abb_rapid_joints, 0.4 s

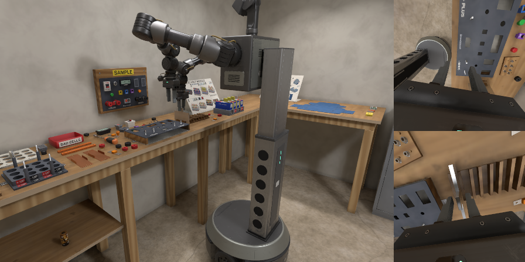R joints 93 -13 -118 64 -64 15 -8, 543 46 959, 0 0 -100, -5 -100 0, 29. L joints 117 41 -123 133 -66 5 77, 401 281 1072, 0 0 -100, 98 -18 0, 46. Torso joints 844. Base. Camera -596 1266 1321, 60 -74 -30, -77 -63 0
T_ROB_R: MoveAbsJ [92.6,-13.0,-118.3,64.0,-64.5,14.7,-7.5], vmax, fine, tool0;
T_ROB_R: g_MoveTo 29.1;
T_ROB_L: MoveAbsJ [116.6,41.4,-123.1,133.5,-66.0,4.7,77.0], vmax, fine, tool0;
T_ROB_L: g_MoveTo 45.8;
Set_torso [844.4];
Set_base [0.0,0.0,0.0];

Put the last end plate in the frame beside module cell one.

T_ROB_R: MoveAbsJ [92.6,-13.1,-118.5,63.9,-64.4,14.8,-7.9], vmax, fine, tool0;
T_ROB_R: g_MoveTo 0.1;
